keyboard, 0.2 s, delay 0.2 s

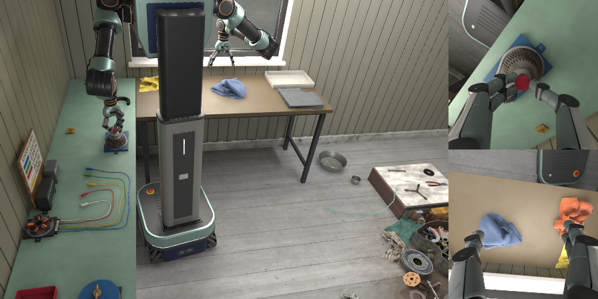R 53 852 1907, 0 100 0, -93 0 -37, 126, tips 0 -75 146, 12 74 147, -12 74 147. L -470 1022 1424, -1 100 0, -62 0 -78, 17, tips 0 18 145, 12 -17 146, -12 -16 146. Base. Camera 1123, 5 61 79, 100 -8 0

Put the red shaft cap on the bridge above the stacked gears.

L> f7 x15
